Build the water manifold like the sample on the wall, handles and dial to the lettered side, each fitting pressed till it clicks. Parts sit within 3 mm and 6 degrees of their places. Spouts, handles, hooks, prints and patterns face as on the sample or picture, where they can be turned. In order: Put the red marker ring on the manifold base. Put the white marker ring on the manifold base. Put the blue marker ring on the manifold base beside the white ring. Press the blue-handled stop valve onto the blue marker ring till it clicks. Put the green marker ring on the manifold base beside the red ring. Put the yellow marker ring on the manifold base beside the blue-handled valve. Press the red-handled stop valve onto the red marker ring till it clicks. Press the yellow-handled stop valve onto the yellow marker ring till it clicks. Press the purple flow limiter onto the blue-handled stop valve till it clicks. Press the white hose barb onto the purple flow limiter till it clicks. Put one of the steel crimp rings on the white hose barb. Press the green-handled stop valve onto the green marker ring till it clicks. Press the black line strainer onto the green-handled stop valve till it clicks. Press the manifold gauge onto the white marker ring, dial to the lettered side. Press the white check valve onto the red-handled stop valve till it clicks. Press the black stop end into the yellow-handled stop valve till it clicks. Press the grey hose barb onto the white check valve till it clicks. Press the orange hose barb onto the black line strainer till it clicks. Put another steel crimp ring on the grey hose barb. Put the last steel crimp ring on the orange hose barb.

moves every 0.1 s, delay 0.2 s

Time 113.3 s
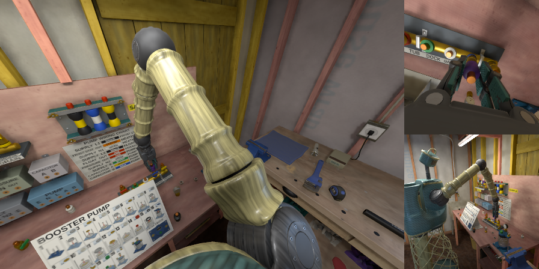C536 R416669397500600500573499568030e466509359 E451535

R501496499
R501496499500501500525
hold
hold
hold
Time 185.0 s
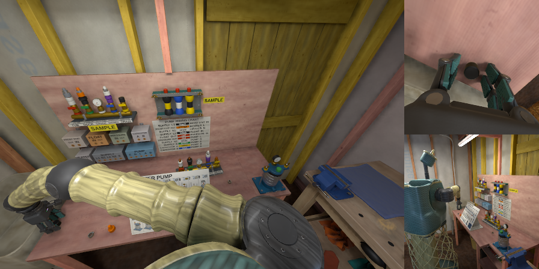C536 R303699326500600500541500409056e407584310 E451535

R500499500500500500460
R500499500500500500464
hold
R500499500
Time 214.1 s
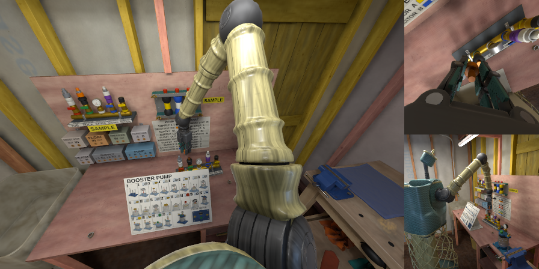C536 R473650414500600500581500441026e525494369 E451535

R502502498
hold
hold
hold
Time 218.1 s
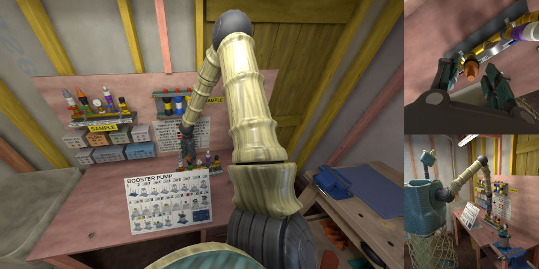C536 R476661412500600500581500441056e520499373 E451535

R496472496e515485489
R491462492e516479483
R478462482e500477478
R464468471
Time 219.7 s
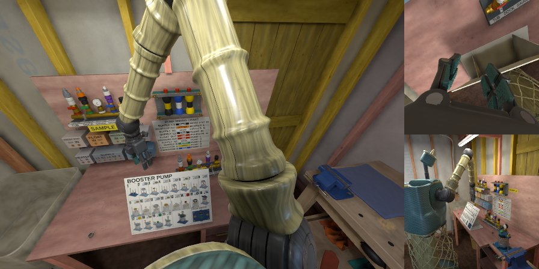C536 R420628366501600500585500447056e490477340 E451535

R452506462500498500500e462509483
R452510463500498501500
R453515463500498501500
R454519463500498501500
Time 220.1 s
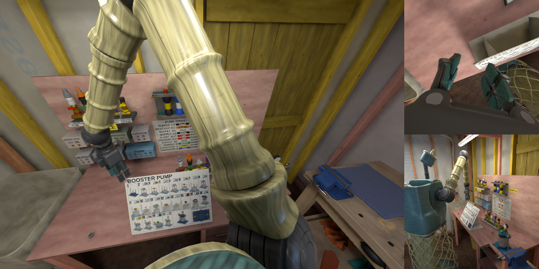C536 R399629349501600500586499450056e473480331 E451535

R455525464499498501500e460524486
R457530467499497501500e460528489
R461536471e459531488
R465541472500498501500e459534487
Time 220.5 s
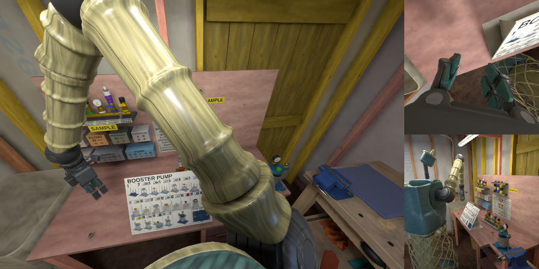C536 R378637332501600500588499452056e454488323 E451535

R470548476500498501500e461538489
R475553480500498501500e463541491
R481557486500498501500e466543493
R486558490500498502500e469544495
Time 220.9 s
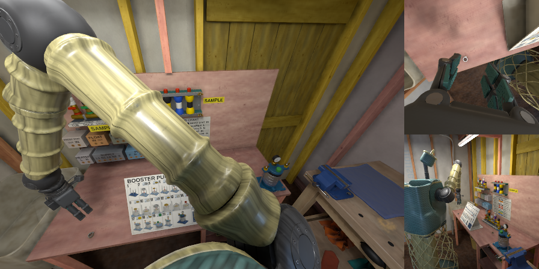C536 R363655320501600500589499455056e436503317 E451535

R491554494500498502500e475542498
R495547497501498501500e481536499
R499533500e487526500
R500520501500499501500e493515500
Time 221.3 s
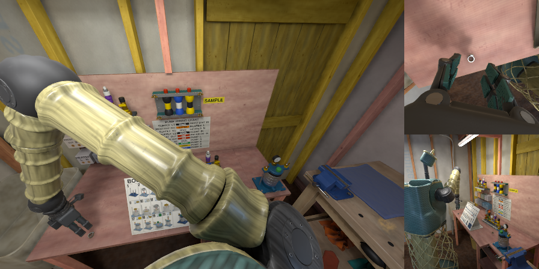C536 R356680314501600499591499458056e422523314 E451535

R500509501e497507500
Re499502500
hold
hold
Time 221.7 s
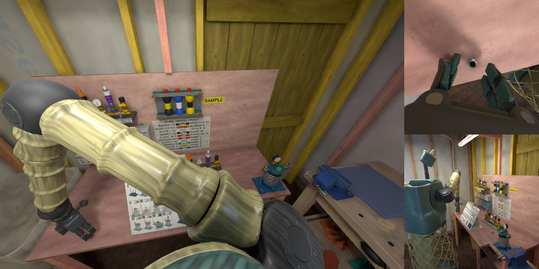C536 R355690314500600500591500460056e418531314 E451535

hold
hold
R501500500
hold
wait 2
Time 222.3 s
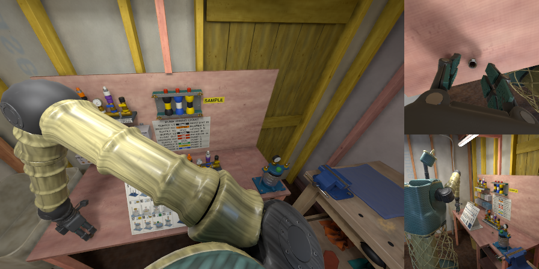C536 R356691314500600500591500459056e418531314 E451535

R501504500500496500500
R502509499500493500500
R501516499
R500520500
R500518500
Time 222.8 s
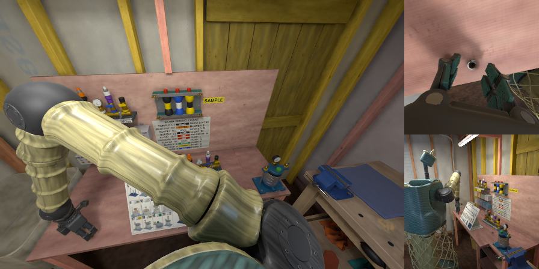C536 R356693314500600500593500464056e418532315 E451535

R501512499
R500505499
hold
hold
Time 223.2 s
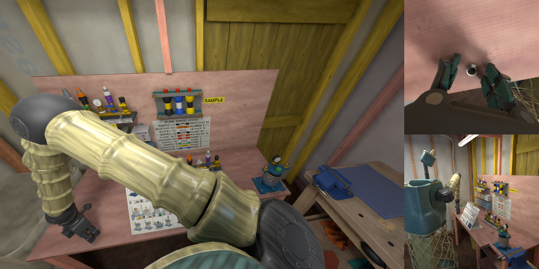C536 R356700314500600500594500465056e416538315 E451535

R500500500500499500460
R500500500500499500460
R500499500500500500460
R500499500500500500460
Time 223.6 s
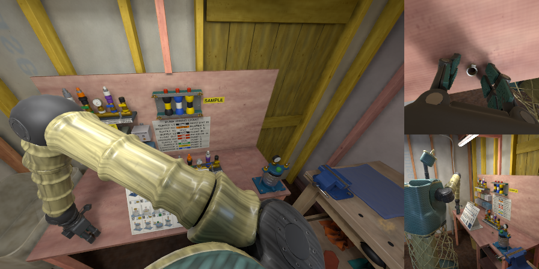C536 R356700314500600500594500466056e416539315 E451535

R500500500500500500481
hold
R500499500
R500493500
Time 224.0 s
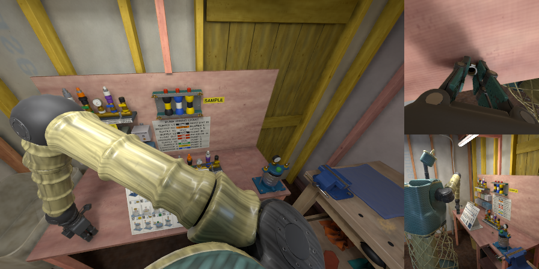C536 R356700314500600500594500466018e416539315 E451535

R500485502e506489504
R499473510500497500500e512481511
R500462519500493500500e518474518
R507456529500482500500e527470531
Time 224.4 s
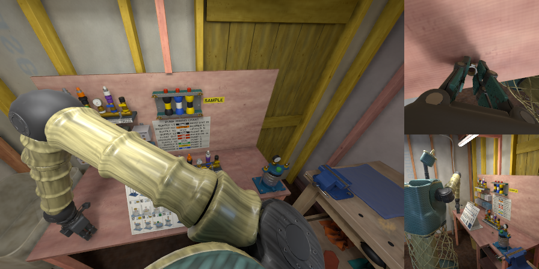C536 R356695315500600500594500466018e417536316 E451535

R515455535499471499500e536471543
R523458540499463499500e543475551
R529463542499459500500e548479554
R533468542499457500500e552484554
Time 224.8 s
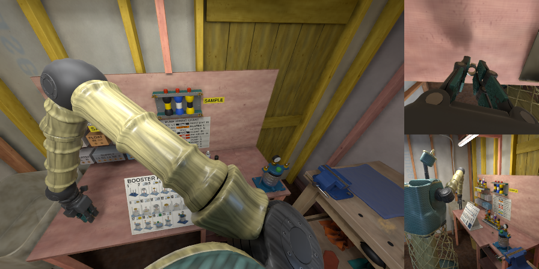C536 R360676328500600500600500500018e428523328 E451535

R536471542500457499500e555488552
R539474541500457499500
R540476542500456500500
R541479541499456500500e562500546
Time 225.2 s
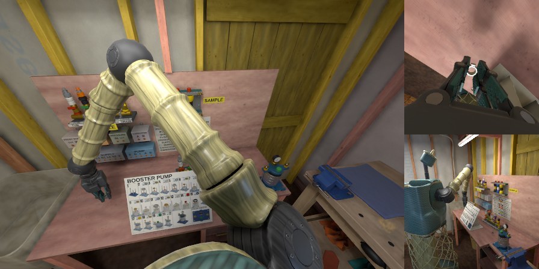C536 R375662347500600500579500561018e451515351 E451535

R542480541500457499500e564505543
R544482541500457499500
R545484540500456499500
R545485540500456500500e567511529
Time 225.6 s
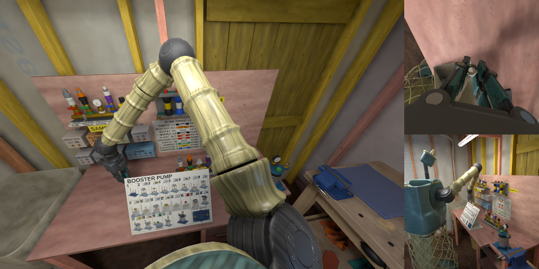C536 R394653366500600500524500597018e479514372 E451535

R546486539500456500500e568514526
R548488538500457499500e567515521
R549490537500457499500e565517516
R548491535500457499500e563518512
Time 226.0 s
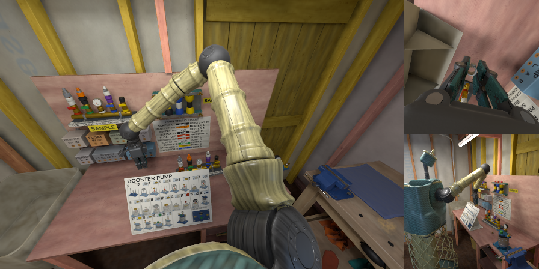C536 R414646384499600500458500591018e510519385 E451535

R548492533500458499500e561519508
R549496531500458500500e560522505
R550499529500458500500e560524502
R549503522500459499500e554523499
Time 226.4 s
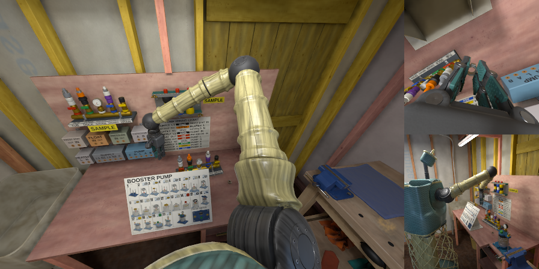C536 R436643400499600500412499547018e539527391 E451535

R545508514500461499500e548523497
R532509505500469499500e534518497
R518509497500479499500e517512499
R506505496501489499500
